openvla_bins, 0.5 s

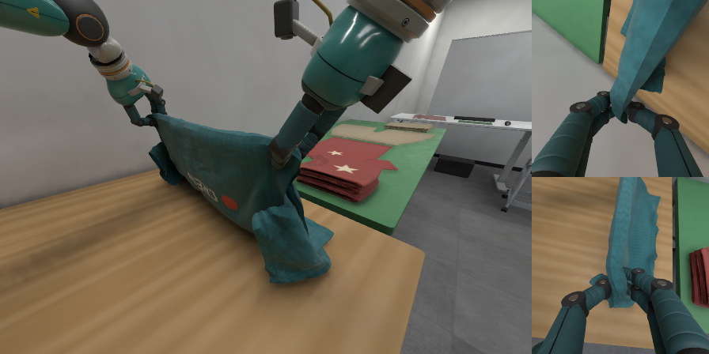R 23 -26 240, -39 59 71, 55 -47 69, 0, tips 0 -9 146, 12 5 147, -12 4 148. L -297 -154 509, -3 39 92, -39 84 -37, 0, tips 0 8 145, 12 -5 148, -12 -5 147. Base. Head 0 25. Camera 277, 0 -91 -42

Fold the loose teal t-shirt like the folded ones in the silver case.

102 169 120 124 129 122 0 128 128 128 128 128 128 128 128 128 105 169 118 119 115 127 0 128 128 128 128 128 128 128 128 128 128 128 128 128 128
